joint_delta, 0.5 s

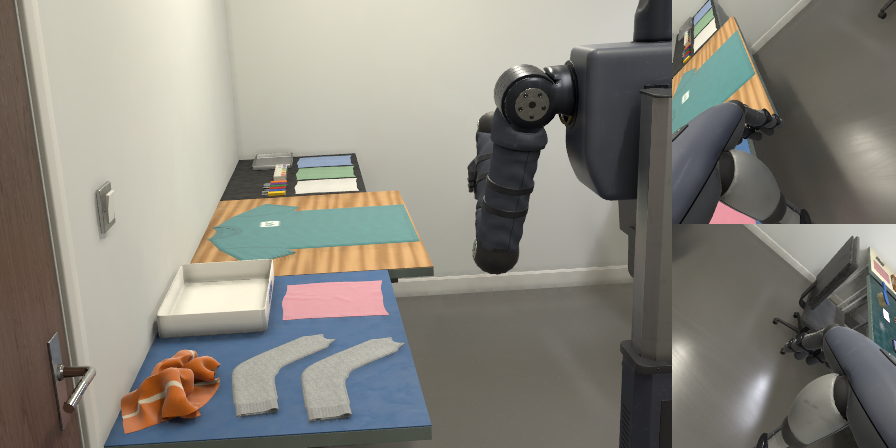R joints 43 63 -39 117 -129 77 -137, 530 -307 333, 0 0 -100, 100 0 0, 96, tips 15 -12 123, 21 106 124, 4 106 125, -13 107 122, -28 104 102. L joints 9 8 -2 131 6 -103 7, 460 221 266, 0 0 -100, -100 0 0, 96, tips 15 12 123, 21 -106 124, 4 -106 125, -13 -107 122, -28 -104 102. Torso joints 860. Base. Camera -1458 554 748, 96 2 -26, 1 -100 -6

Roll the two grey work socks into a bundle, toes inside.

R496505501505500497503500 L500499498503498498501500 B582506587
